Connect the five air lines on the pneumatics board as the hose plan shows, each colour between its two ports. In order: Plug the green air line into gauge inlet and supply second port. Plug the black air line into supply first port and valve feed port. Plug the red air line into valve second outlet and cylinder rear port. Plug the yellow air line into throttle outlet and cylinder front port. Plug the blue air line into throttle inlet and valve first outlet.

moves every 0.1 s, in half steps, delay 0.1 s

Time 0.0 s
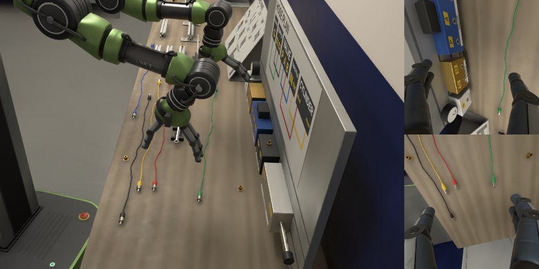C536 R489666461500600500597500476126t500425646i512574647m488574647e426580471 L530664554546588489415548521126t500575645i512426647m488426647e434601577

R492496501 L496498501
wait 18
R494490502e504484499 L497492499
R494476502e506470498 L497478499e508474497
R494458502e502460499 L497458499e506458498
R492444501e500452500 L498444501e506446498
R490440502e502444499 L496442501e506440498
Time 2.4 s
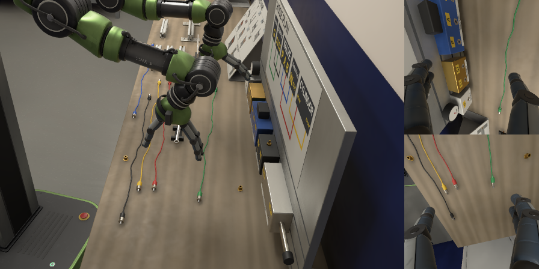C536 R490663462500600500597500476126t500425646i512574647m488574647e426576471 L530661554546588489415548521126t500575645i512426647m488426647e434598577

R490450502e506438498 L496454501e506444498
hold
hold
hold
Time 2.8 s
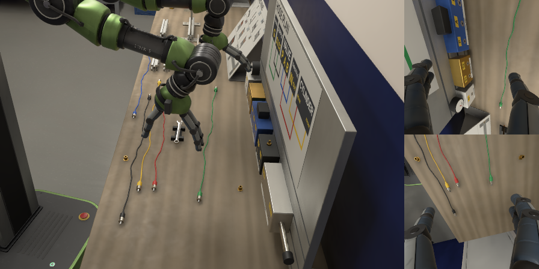C536 R489657462500600500597500476126t500425646i512574647m488574647e426571471 L530654554546588489415548521126t500575645i512426647m488426647e434592577

hold
hold
hold
R492496501
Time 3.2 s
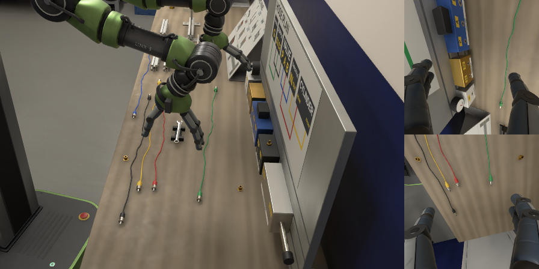C536 R490656462500600500597500476126t500425646i512574647m488574647e426570471 L530654554546588489415548521126t500575645i512426647m488426647e434591577

R488502496t500506500i500494500m500494500 L491500503t500493500i500507500m500507500
R478516487499500498500t500512500i500488500m500488500 L477510508501502502500t500488500i500512500m500512500
R464538471501498497500t500511500i500489500m500489500 L458522513501504504500t500488500i500511500m500511500
R443562455501498496500t500511499i500490499m500490499 L435538521504504505500t500489500i500511500m500511500
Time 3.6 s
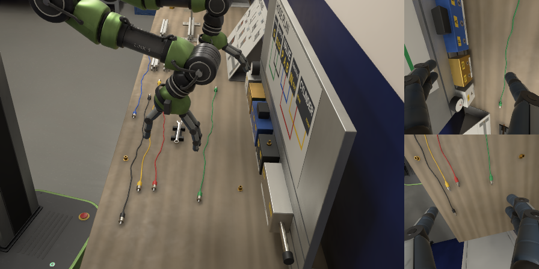C536 R488659460500600500597500476110t500435646i512563647m488563647e424572471 L528655555546588488414547522110t500564646i512437647m488437647e432593578

R427580439500498494500t500511500i500489500m500489500 L418546526505504507500t500489500i500511500m500511500
R413590432497498491500t500511500i500489500m500489500 L405554531507504508500t500489500i500511500m500511500
R404590431496500489500t500512500i500488500m500488500 L400558530508504510500t500489500i500511500m500511500
R396586431493500486500t500511498i500489498m500489498 L398560531509504512500t500489498i500511498m500511498
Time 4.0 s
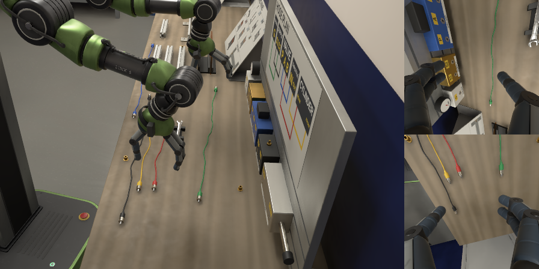C536 R479670451503600500597497477088t500447646i512552647m488552647e416582468 L517662558543590490413544524088t500553646i512448647m488448647e425599580

R388578432492502484500t500511493i500489493m500489493 L399560533508504510500t500489493i500511493m500511493
R380566435489504483500t500512487i500488487m500488487 L400560534508504510500t500488488i500512488m500512488
R373554438489506483500t500512486i500488486m500488486 L399558537506502511500t500488486i500512486m500512486
R365540441490506484500t500511490i500489490m500489490 L399558537506502511500t500489490i500511490m500511490
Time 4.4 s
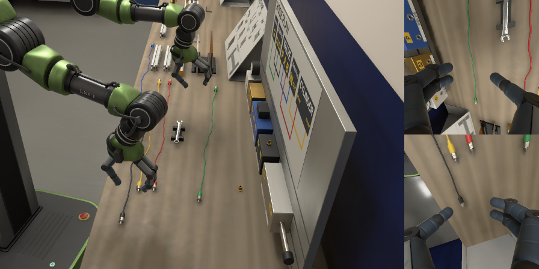C536 R460683440512599495596487476052t500464634i512534635m488534635e392602468 L500672563537593493412537528053t500536635i512466636m488466636e410607583

R359530445493508486500t500511496i500489496m500489496 L399556537505502513500t500489495i500510495m500510495
R356522450493508488500t500510499i500490499m500490499 L399556539504502511500t500490498i500510498m500510498
R354518455497508491500t500506500i500495500m500495500 L400554541502502512500t500494500i500505500m500505500
R354514462499508492500t500502499i500499500m500499500 L398552542500502513500t500495500i500505500m500505500
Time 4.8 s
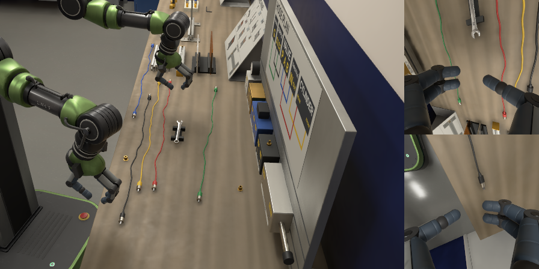C536 R442687432519598492594480473031t500475630i512523631m488523631e376610470 L486680568532595495410532530032t500525630i512476631m488476631e402611585

R361512468501508496500t500507497i500495498m500495498 L402548540498504513500t500496498i500503499m500503499
R376510475501506497500t500503499i500498500m500498500 L413540536498504511500t500498500i500502500m500502500
R400508483502506499500t500506497i500495498m500495498 L430530530497504510500
R428506490502504499500t500498502i500500501m500500501 L450520520
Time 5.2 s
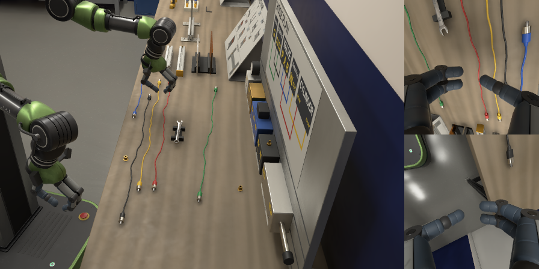C536 R420689426522597492592477469022t500481628i512520630m488520630e357615477 L471688574525597493409526531025t500521629i512479630m488479630e389614589

R452504496t500498502 L467514514
Rt500497502 L481508507499500503500
hold
R494500500i500501500m500501500
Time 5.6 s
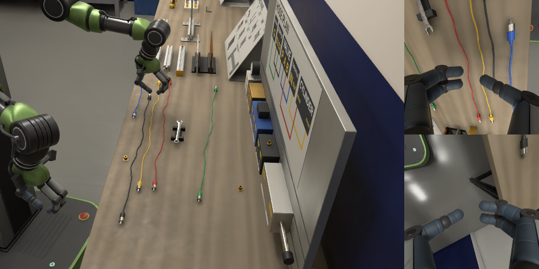C536 R415689426522597492592477468024t500479630i512520631m488520631e354615479 L467690576523597492408525532025t500521630i512479631m488479631e386615590

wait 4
R496498501 L496498501
hold
hold
hold
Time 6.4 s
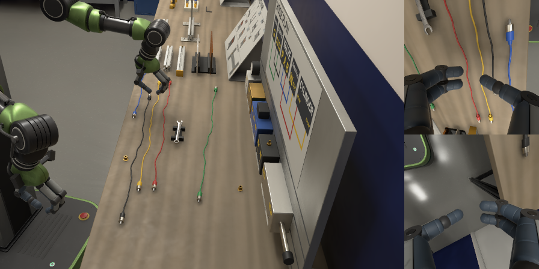C536 R414689426521597492592477468025t500478630i512521631m488521631e353615479 L466690576523597492408524531025t500521630i512479631m488479631e386615590

hold
B504501502
B512504507
B523508512
L505502502 B533511518
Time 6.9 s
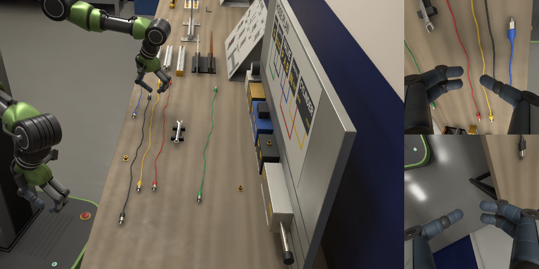C536 R417689427522597493592477469025t500478630i512521631m488521631e356615479 L468689578524597493408525530025t500521630i512479631m488479631e388615590

B541514522
B548517527
B554520529
B557521531
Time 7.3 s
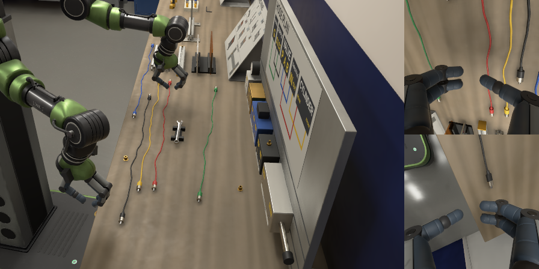C536 R449689435522597494595477477025t500478630i512521631m488521631e384615483 L487690590524597494406524523025t500521630i512479631m488479631e406615597

B558521532
B556520532
B554519530
B549517527
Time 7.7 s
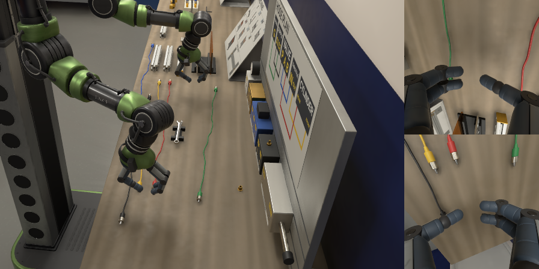C536 R482689449522597496596477485025t500478630i512521631m488521631e413616491 L507690606524597496404524515025t500521630i512479631m488479631e425615605

B542515523
B534512519
R494498500502500499500 B525508514
B514504508
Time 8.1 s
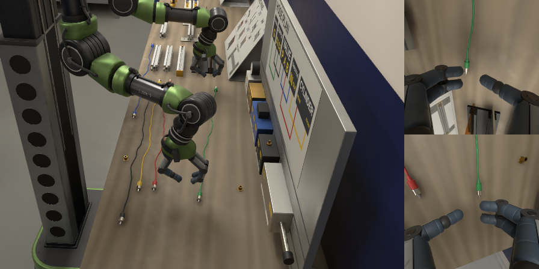C536 R502689458522597497597478490025t500478630i512521631m488521631e428616496 L518690617524597497403524509025t500521630i512479631m488479631e435615611

R495498498
hold
hold
hold
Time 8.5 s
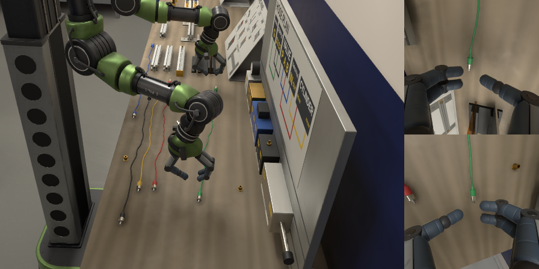C536 R504689459523597498597477491025t500478630i512521631m488521631e432616497 L519689618525597498403525509025t500521630i512479631m488479631e438615612

hold
hold
hold
hold
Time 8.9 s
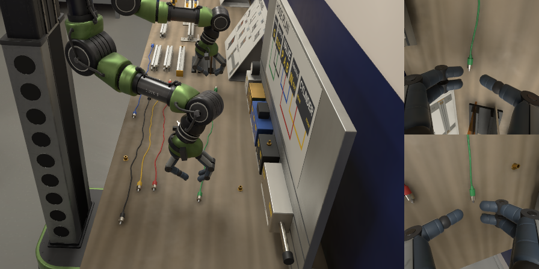C536 R505689459522597498597478491025t500478630i512521631m488521631e433615497 L520690618524597498403524509025t500521630i512479631m488479631e438615612

hold
hold
hold
hold
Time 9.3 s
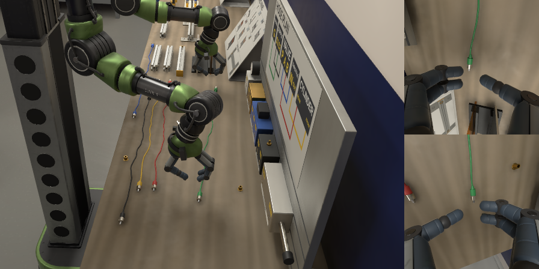C536 R504689459523597498597477491025t500478630i512521631m488521631e433615497 L519689618524597498403525509025t500521630i512479631m488479631e438615612

hold
R506516500500500506500 L506518500500500506500
R513536502502500512500 L516538498500500513500
R523562504502500523500 L526562497503500525500
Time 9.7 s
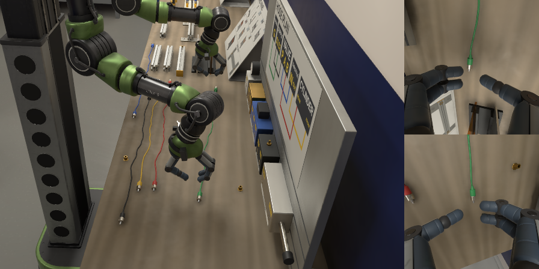C536 R505691459520598498597480491025t500478630i512521631m488521631e435615496 L520692618522597498403522509025t500521630i512479631m488479631e441615612

R532578505503502531500 L533578497503500533500
R531574508503500533500 L528572496504502535500
R522560509502500529500 L518554496503502533500
R510542509 L506538498
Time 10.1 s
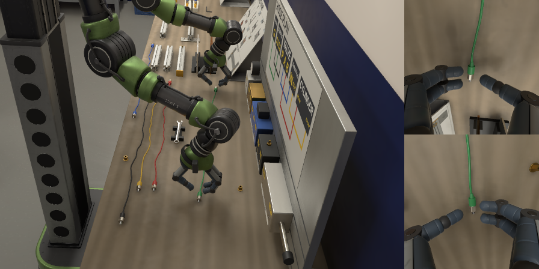C536 R509703460505600500599495490025t500478630i512521631m488521631e451611490 L525703617506600500401506509025t500521630i512479631m488479631e461609613

R500532506500500511500 L497528499
R495524504 L494522500
R494518502 L494518500501500502500
R498514501 L497514499
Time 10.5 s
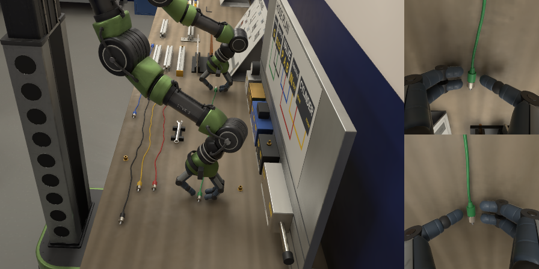C536 R509707461500600500600500490025t500478630i512521631m488521631e456610488 L525707617500600500400500510025t500521630i512479631m488479631e468606613

R501512502 L500512500
L500508500
L500506500
hold
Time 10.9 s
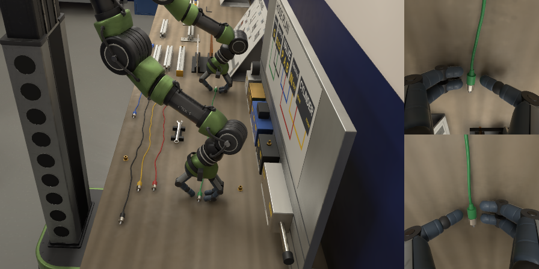C536 R509708461499600500600501490025t500479629i512521631m488521631e458609487 L525708617500600500400500510025t500521629i512479631m488479631e471604613

Lt500501501
hold
Rt500500502
Rt500502501i500497500m500497500 Lt500498501i500503500m500503500
R501502502t500504501i500495500m500495500 L500502500t500496501i500505500m500505500
Ri500495500m500495500 Li500505500m500505500
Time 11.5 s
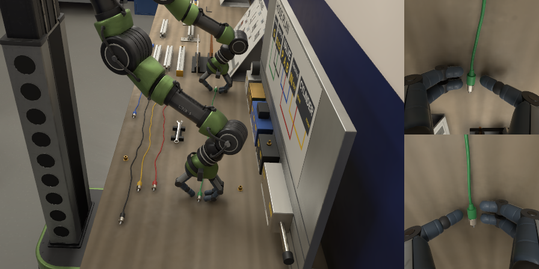C536 R509708461499600500600501490023t500479629i512519631m488519631e459608487 L524708617499600500400499510023t500521629i512481631m488481631e471604613

Rt500504501i500495500m500495500 Lt500496501i500505500m500505500
Rt500504501i500495500m500495500 Lt500496501i500505500m500505500
Rt500504501i500495500m500495500 Lt500496501i500505500m500505500
Rt500504501i500495500m500495500 Lt500496501i500505500m500505500
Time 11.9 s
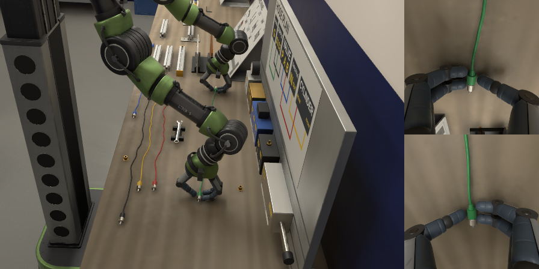C536 R509708461499600500600501490012t500484629i512513631m488513631e458609487 L525708617499600500400499510012t500516629i512487631m488487631e471604613

Rt500499501i500495500m500499500 Lt500501501i500505500m500500499
Rt500501500i500499499m500499499 Lt500499499i500501499m500501499
R501504502t500504498i500498498m500497498 Lt500496498i500502498m500503498
Rt500507497i500496497m500495497 L498504501t500493496i500503497m500506497
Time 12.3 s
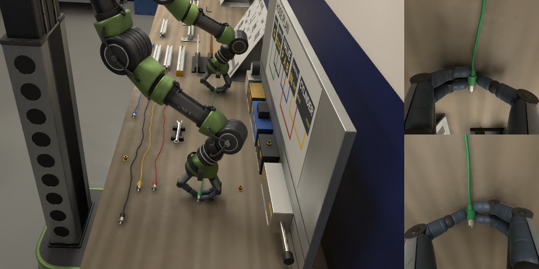C536 R509708461499600500600501490010t500485629i512511631m488512631e458609487 L525708617500600500400500510010t500515629i512489631m488487631e471604613

Rm500495497 Li500504497
Rt500506497m500495497
Ri500495497
L498500501t500495498i500504498
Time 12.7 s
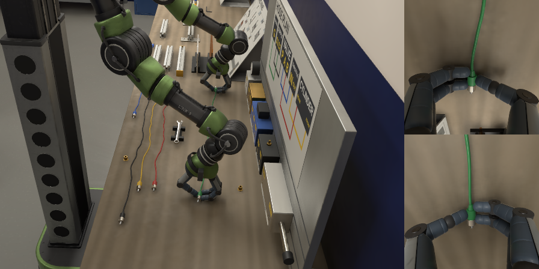C536 R510708461500600500600500490008t500486628i512511630m488511630e458609487 L525708617500600500400500510008t500514628i512489630m488488630e471604613

R500500500i500495498
R500498500 L498496501
R500490500 L498490501
R500480500501500497500 L498480501
R504466505502496493500 L502470499498502494500
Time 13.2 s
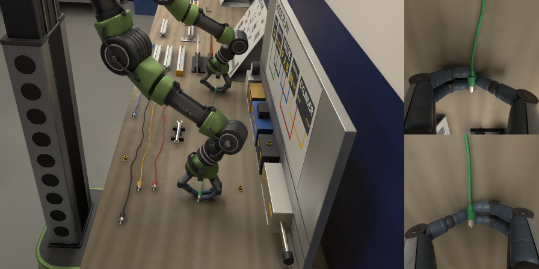C536 R510708461500600500600500490008t500486628i512511630m488511630e457609488 L525708617500600500400500510008t500514628i512489630m488489630e470604613

R506456511503492484500 L511462500495506487500
R509434518501484474500 L515446499491512476500
R510410526502478465500 L515428501490516467500
R505386537502474459500 L508406499491520463500
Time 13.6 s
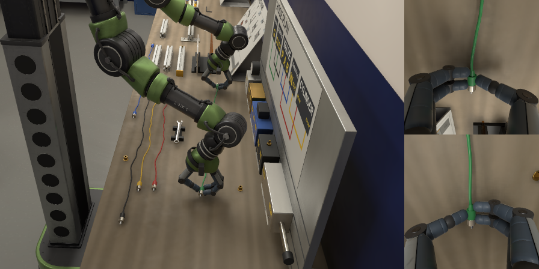C536 R511701463508600501600492495008t500486628i512511630m488511630e448613492 L527702617507600498401507513008t500514628i512489630m488489630e460609613

R498372548501470457500 L498388501490522461500
R491370563502468459500 L483378500490526461500
R490374578501464463500 L470376500489528464500
R493388598503462467500 L458382502488532468500
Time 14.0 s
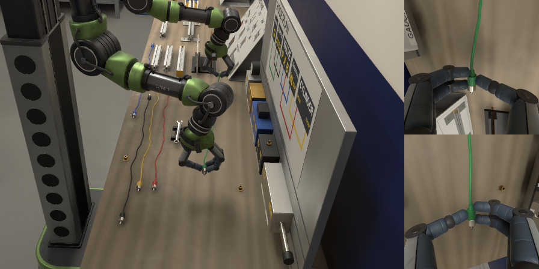C536 R512683470529596505595471510008t500486628i512511630m488511630e430616499 L527686616526596491407527523008t500514628i512489630m488489630e442614612

R499402613503458473500 L452390503488536473500
R500420628504456477500 L448404502489540476500
R501434636506454481500 L446418503489542481500
R496444640508454482500 L442430504490544484500
